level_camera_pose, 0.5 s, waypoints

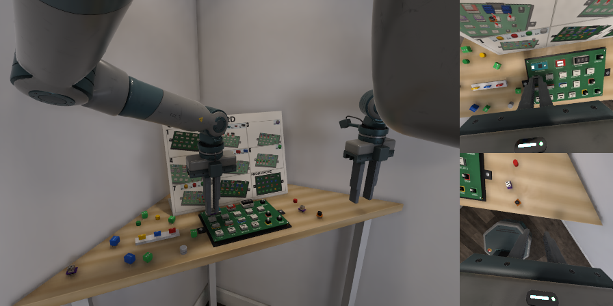R 370 352 644, 0 100 0, 93 0 36, 40. L -54 392 650, -2 100 5, 93 0 36, 11. Base. Camera 449, 0 32 95, 100 0 0
R592588411500600500593500536040 L487598413498600505593500536011 B500500500

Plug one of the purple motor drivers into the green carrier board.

L486602412498600505593500536000
